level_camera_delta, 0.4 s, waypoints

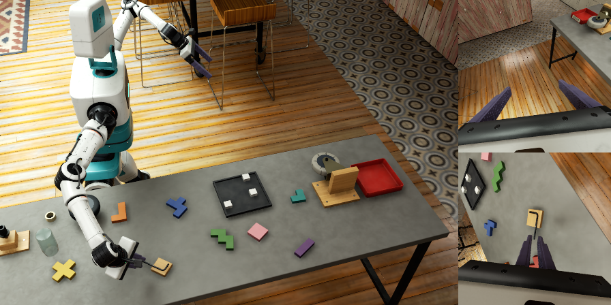R -313 1408 883, 23 86 45, -39 50 -77, 15. L -96 1256 1859, 67 74 1, 1 0 -100, 128. Base. Camera 2342, 0 70 71, 100 0 0

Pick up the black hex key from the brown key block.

R518561528500500500500 L500500500 B500500500
